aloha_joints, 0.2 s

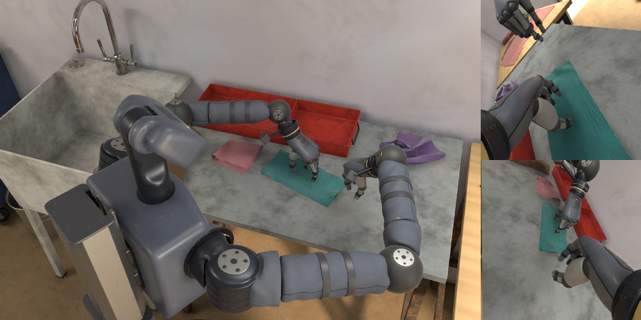R joints 84 38 -83 83 106 -63 -36, 581 -105 99, -1 -1 -100, 23 97 -1, 12, tips 15 28 124, 15 66 125, 7 44 74, -10 40 66, -21 39 60. L joints 70 35 -74 81 95 -61 -38, 585 94 18, 0 0 -100, -24 97 0, 36, tips 15 -12 125, 15 -82 125, 6 -43 75, -10 -41 66, -21 -39 59. Torso joints 607. Base. Camera -229 -694 1141, 43 59 -68, 77 -63 -6
[1.213, 0.609, -1.293, 1.411, 1.655, -1.058, -0.671, 0.38, 0.015, -0.012, 0.125, 0.015, -0.082, 0.125, 0.006, -0.043, 0.075, -0.010, -0.041, 0.066, -0.021, -0.039, 0.059, 1.470, 0.664, -1.452, 1.457, 1.851, -1.092, -0.637, 0.13, 0.015, 0.028, 0.124, 0.015, 0.066, 0.125, 0.007, 0.044, 0.074, -0.010, 0.040, 0.066, -0.021, 0.039, 0.060, 0.607, 0.000, 0.000, 0.000]

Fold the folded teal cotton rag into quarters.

[1.211, 0.608, -1.293, 1.410, 1.653, -1.056, -0.673, 0.38, 0.015, -0.012, 0.125, 0.015, -0.083, 0.125, 0.006, -0.043, 0.075, -0.010, -0.041, 0.066, -0.021, -0.039, 0.060, 1.470, 0.664, -1.452, 1.457, 1.851, -1.092, -0.637, 0.13, 0.015, 0.027, 0.124, 0.015, 0.065, 0.125, 0.006, 0.043, 0.073, -0.010, 0.040, 0.066, -0.021, 0.039, 0.060, 0.607, 0.000, 0.000, 0.000]
